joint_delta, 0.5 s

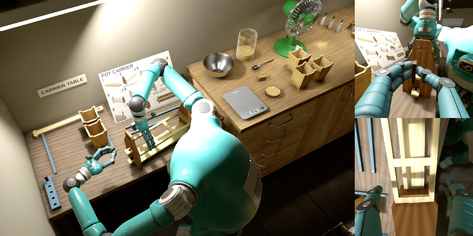R joints 121 63 -65 129 112 -94 -50, 349 -101 156, -2 -1 -100, -82 58 1, 126, tips 0 -76 145, 12 74 147, -12 74 147. L joints 69 51 -30 93 146 -73 20, 450 33 182, -40 -92 -4, -92 40 4, 2, tips 0 10 145, 12 -8 146, -12 -9 146. Torso joints 390. Base. Camera -124 805 1443, 20 -63 -75, -96 -28 -2

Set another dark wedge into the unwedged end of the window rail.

Rt500500500i500500500m500499500 L536440460472493451503498t500481490i500516492m500517492
